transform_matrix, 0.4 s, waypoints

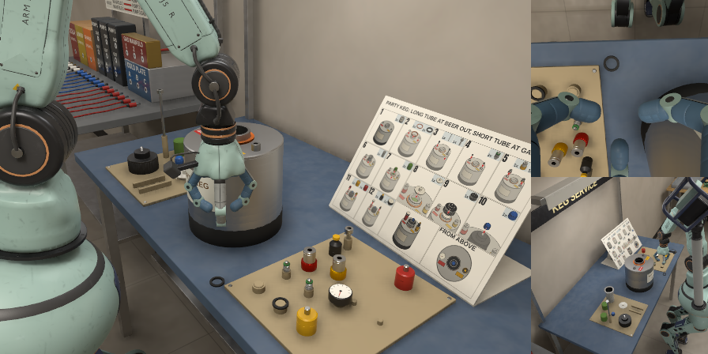R 229 -120 128, 0 1 -100, 52 85 1, 39, tips 0 -27 133, 24 14 133, -24 14 132. Base. Camera -136 -755 556, 53 73 -43, 81 -59 1
matrix: -0.854 0.520 0.002 0.229 0.520 0.854 0.012 -0.120 0.005 0.011 -1.000 0.128; gripper: 0.039; thumb: 0.000 -0.027 0.133; index: 0.024 0.014 0.133; middle: -0.024 0.014 0.132
base: 0.000 0.000 0.000

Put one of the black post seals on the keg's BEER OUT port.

matrix: -0.850 0.526 0.009 0.209 0.526 0.850 0.006 -0.131 -0.004 0.010 -1.000 0.025; index: 0.023 0.013 0.133
